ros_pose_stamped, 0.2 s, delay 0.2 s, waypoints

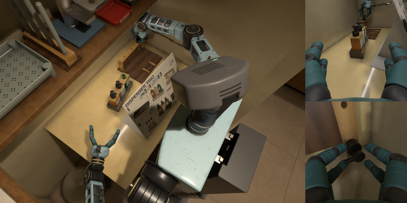R 617 -530 156, 34 -22 -91, 92 -12 37, 32, tips 18 -24 131, 19 24 131, -19 24 131, -19 -24 131. L 408 97 164, 44 -90 -7, -89 -43 -13, 112, tips 19 66 131, 19 -66 131, -19 -66 131, -19 66 131. Base. Camera 85 240 1099, 20 -40 -90, -85 -52 4
right_pose: {position: {x: 0.6173, y: -0.5296, z: 0.1560}, orientation: {x: 0.746, y: 0.633, z: 0.062, w: 0.197}}
right_gripper: {position: 0.0317}
right_thumb: {thumb_x: 0.0184, thumb_y: -0.0237, thumb_z: 0.1311}
right_index: {index_x: 0.0186, index_y: 0.0242, index_z: 0.1309}
right_middle: {middle_x: -0.0186, middle_y: 0.0241, middle_z: 0.1311}
right_ring: {ring_x: -0.0186, ring_y: -0.0242, ring_z: 0.1309}
left_pose: {position: {x: 0.4083, y: 0.0969, z: 0.1643}, orientation: {x: 0.594, y: -0.428, z: 0.601, w: 0.320}}
left_gripper: {position: 0.1117}
left_thumb: {thumb_x: 0.0186, thumb_y: 0.0661, thumb_z: 0.1310}
left_index: {index_x: 0.0186, index_y: -0.0662, index_z: 0.1310}
left_middle: {middle_x: -0.0186, middle_y: -0.0662, middle_z: 0.1310}
left_ring: {ring_x: -0.0186, ring_y: 0.0662, ring_z: 0.1310}
base: {forward: 0.0000, left: 0.0000, turn_left: 0.000}

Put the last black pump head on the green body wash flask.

right_pose: {position: {x: 0.6228, y: -0.5309, z: 0.1380}, orientation: {x: 0.750, y: 0.629, z: 0.064, w: 0.197}}
right_gripper: {position: 0.0210}
right_thumb: {thumb_x: 0.0184, thumb_y: -0.0182, thumb_z: 0.1306}
right_index: {index_x: 0.0186, index_y: 0.0187, index_z: 0.1302}
right_middle: {middle_x: -0.0186, middle_y: 0.0181, middle_z: 0.1303}
right_ring: {ring_x: -0.0186, ring_y: -0.0187, ring_z: 0.1301}
left_pose: {position: {x: 0.4077, y: 0.0975, z: 0.1646}, orientation: {x: 0.593, y: -0.428, z: 0.602, w: 0.320}}
base: {forward: 0.0006, left: 0.0003, turn_left: 0.000}
